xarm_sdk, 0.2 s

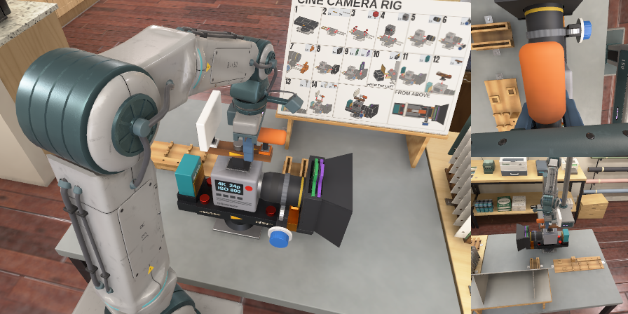R 422 -91 272, 0 -1 -100, -100 0 0, 27. Base. Camera -112 -196 795, 68 18 -71, 23 -97 -2
arm.set_servo_cartesian([421.6, -91.3, 272.2, 179.9, -0.6, -90.1])
arm.set_gripper_position(212)
base.move(0.0, 0.0, 0.0)

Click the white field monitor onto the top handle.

arm.set_servo_cartesian([420.7, -90.9, 269.1, 180.1, -0.4, -90.2])
arm.set_gripper_position(137)
